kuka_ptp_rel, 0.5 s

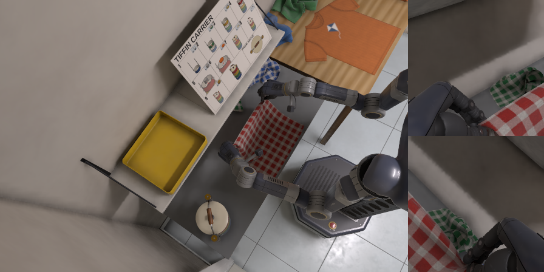R joints -13 16 -7 86 -5 -47 8, 577 -37 147, 30 7 -95, 92 25 31, 0, tips 13 39 125, 25 48 125, 6 52 126, -10 43 56, -22 42 51. L joints 49 23 -36 78 57 -56 -32, 579 248 146, 22 -39 -89, -94 16 -31, 0, tips 16 -40 125, 25 -50 125, 8 -47 125, -10 -43 56, -22 -42 51. Torso joints 703. Base. Camera 296 580 1484, 29 -21 -93, -82 -56 -13

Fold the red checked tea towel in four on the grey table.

R: PTP_REL {A1 0.03, A2 0.26, A3 0.01, A4 -0.15, A5 0.09, A6 -0.12, A7 -0.07}
L: PTP_REL {A1 -0.16, A2 0.20, A3 0.01, A4 -0.23, A5 0.06, A6 0.10, A7 0.06}
